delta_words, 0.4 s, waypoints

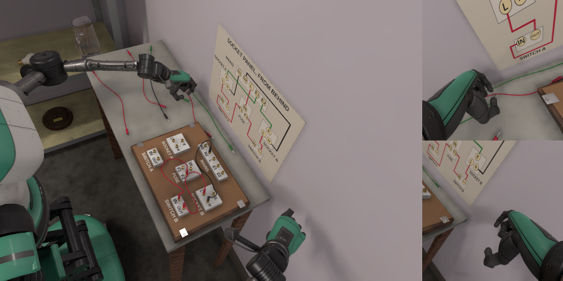R 259 778 259, 19 95 25, 58 -31 75, 36, tips 15 12 112, 15 82 114, 6 44 75, -10 40 66, -21 39 59. L -12 844 789, 21 98 -6, -77 13 -62, 6, tips 17 -32 107, 18 -62 108, 6 -43 74, -10 -40 66, -22 -39 60. Base. Camera 900, 8 82 57, 99 -10 0

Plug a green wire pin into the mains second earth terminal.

R right 16 down 6 near 13 tipaway 1 ccw 2 open 1t500499500i500501500m500500500r500500500l500500500 L left 8 down 20 away 18 tipnear 1 ccw 17 tipleft 6t500500500i500500500m501500500r500500501l500500500 B500500500
